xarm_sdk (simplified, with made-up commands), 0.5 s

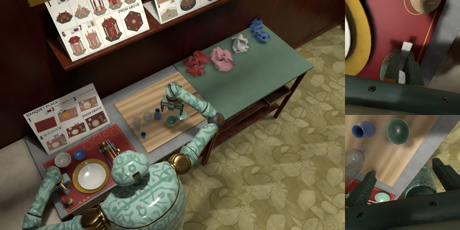R 413 -416 233, 2 0 -100, -76 -65 -1, 99. L 446 302 30, -1 1 -100, 2 100 0, 11. Base. Camera -292 161 1627, 41 -34 -84, -60 -80 3
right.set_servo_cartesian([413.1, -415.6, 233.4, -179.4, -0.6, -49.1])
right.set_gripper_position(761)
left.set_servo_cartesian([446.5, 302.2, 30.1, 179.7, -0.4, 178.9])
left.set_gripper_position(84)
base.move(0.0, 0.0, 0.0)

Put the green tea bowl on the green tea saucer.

right.set_servo_cartesian([413.5, -415.5, 233.3, -179.4, -0.6, -49.1])
left.set_servo_cartesian([446.3, 301.4, 28.6, 179.7, -0.3, 178.9])
left.set_gripper_position(224)
base.move(0.0, 0.2, 0.0)
